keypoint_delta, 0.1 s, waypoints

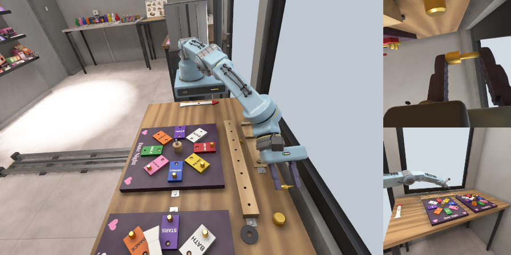R 177 404 255, 5 55 -84, 100 0 6, 34. Base. Camera 471, -6 62 78, 99 10 0

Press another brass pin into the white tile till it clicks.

R501484500507500501488501499 B500501500
